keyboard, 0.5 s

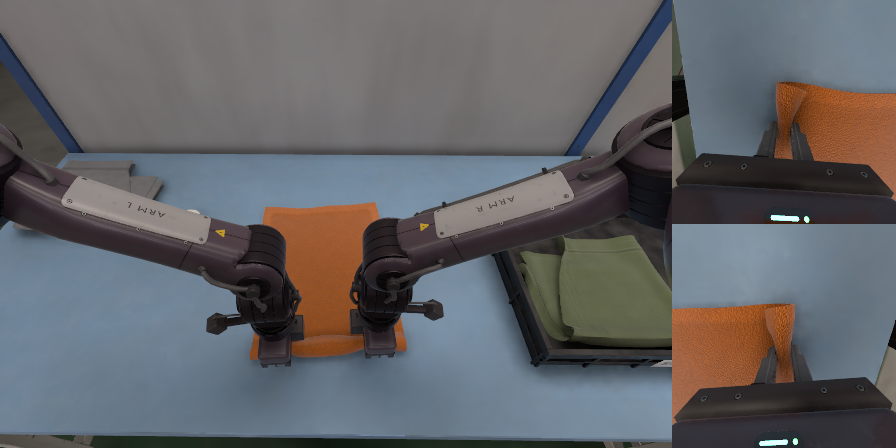R 69 629 248, 0 100 2, 5 2 -100, 20. L -99 629 233, 0 100 2, -5 -2 100, 19. Base. Head 0 49. Camera 648, 0 75 66, 100 0 0

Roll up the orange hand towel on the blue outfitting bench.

R> d1 r3 w4 k9 l1 x6 L> r3 w3 k10 l1 x6
